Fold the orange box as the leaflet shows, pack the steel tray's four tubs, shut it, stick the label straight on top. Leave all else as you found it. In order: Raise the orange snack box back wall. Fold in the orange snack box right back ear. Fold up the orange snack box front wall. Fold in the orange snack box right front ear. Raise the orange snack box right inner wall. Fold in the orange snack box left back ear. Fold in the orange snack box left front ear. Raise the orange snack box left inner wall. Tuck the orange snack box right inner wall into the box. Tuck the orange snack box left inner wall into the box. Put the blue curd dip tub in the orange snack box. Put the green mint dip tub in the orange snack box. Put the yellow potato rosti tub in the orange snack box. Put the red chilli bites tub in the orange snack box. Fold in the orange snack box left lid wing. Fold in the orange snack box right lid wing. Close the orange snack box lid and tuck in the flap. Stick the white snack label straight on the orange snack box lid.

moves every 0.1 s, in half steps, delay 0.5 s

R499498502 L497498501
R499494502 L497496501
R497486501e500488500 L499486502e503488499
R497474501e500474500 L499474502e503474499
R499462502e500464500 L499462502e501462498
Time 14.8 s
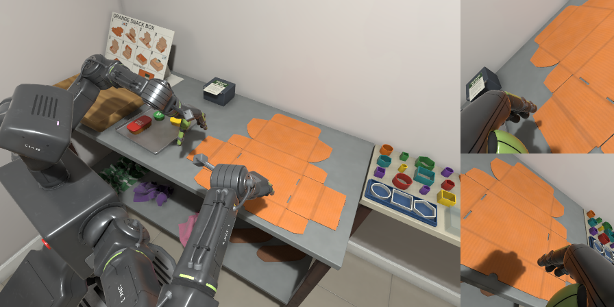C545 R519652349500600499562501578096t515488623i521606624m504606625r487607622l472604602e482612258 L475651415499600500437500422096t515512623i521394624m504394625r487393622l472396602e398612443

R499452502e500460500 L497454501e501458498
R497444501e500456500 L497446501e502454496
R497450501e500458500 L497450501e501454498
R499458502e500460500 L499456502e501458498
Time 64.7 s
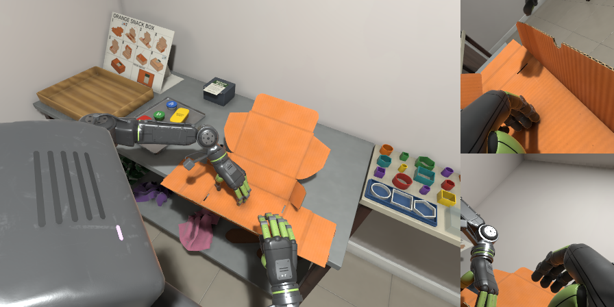C545 R528654331484537591494407537047t514516624i521578625m504578625r488578621l473580609e532677207 L509682375502600501420501560072t514498624i520410625m504411625r488409621l473410609e418621379

R553488472479460470500t500495500i500505500m500505500r500505500l500505500e602432503
R547492475479460470500t500496500l500502500e588438515
R539500478480462473500l500502500
R523528489486476482500r500501500
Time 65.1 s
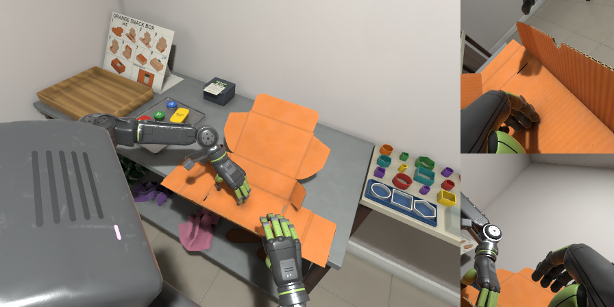C545 R531653329480543588484410540049t515515624i521579625m504579625r488579621l473582609e536675207 L508682375502600501420501560072t514498624i519410625m504411625r488409621l473410609e418621379

R507560499493490492500
R494576508
R493570519
R505538537e503520532
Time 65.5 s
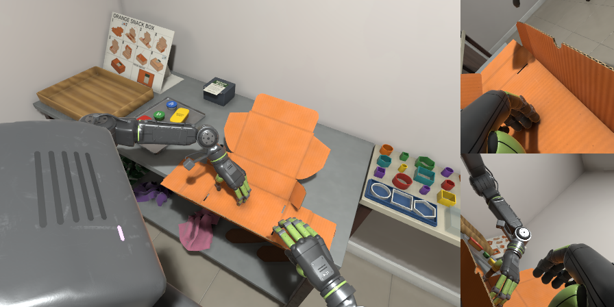C545 R540653323469560574456422544060t515509624i521584625m504584625r488585621l472587609e560660207 L509682375502600501420501560072t514498624i520411625m504412625r488409621l473410609e418621379

R519502555e526506549
R521488565e531504561
R514486568e525508565
R504488568e518510566
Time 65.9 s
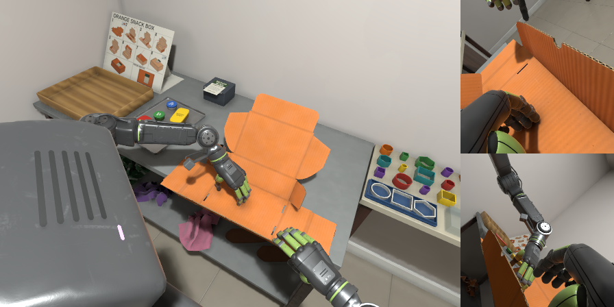C545 R543666322466567566444429544062t515508624i521585625m504585625r488585621l472588609e561661210 L509682375502600501420501560072t514498624i520411625m504412625r488409621l473410609e418621379

R493490567e512510563
R480494566e507510561
R471494562t499501500
R458496553
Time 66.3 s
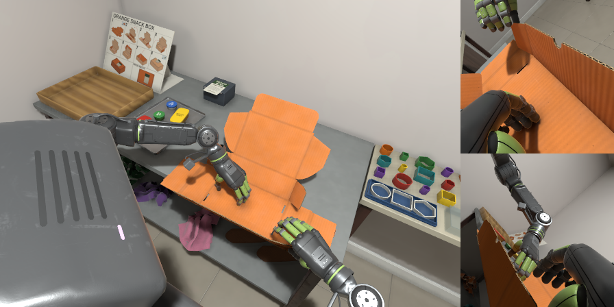C545 R546667333466567566444429544062t516508624i521585625m504585625r488585621l472588609e564664219 L509682375502600501420501560072t514498624i520411625m504412625r488409621l473410609e418621379

R446498539t498502501
R437500521
R443500509t500503500i500499500r500496500l500495500
R495498497t501508500i500496500m500498500r500498500l500498500
